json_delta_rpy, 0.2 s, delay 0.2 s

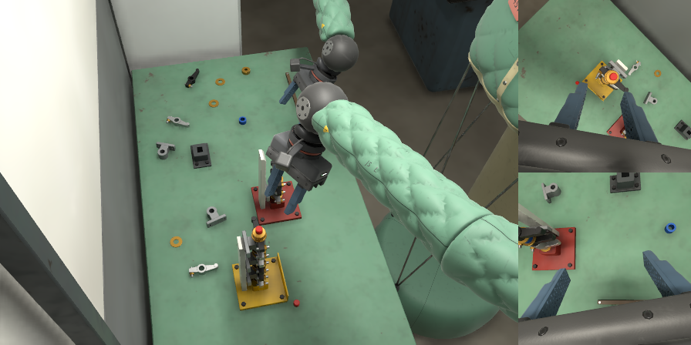R 585 -163 936, 56 9 -83, 16 -99 0, 94. L 709 214 1138, 36 22 -91, 51 -86 0, 44. Base. Camera 857 727 1981, -12 -56 -82, -98 20 0

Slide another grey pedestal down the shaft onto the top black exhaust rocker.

{"right": {"position": {"x": -6.0, "y": -53.7, "z": 2.7}, "rotation": {"roll": -0.5, "pitch": 2.8, "yaw": 2.9}}, "left": {"position": {"x": 24.3, "y": -39.8, "z": -30.2}, "rotation": {"roll": 0.3, "pitch": -0.1, "yaw": 12.4}}}
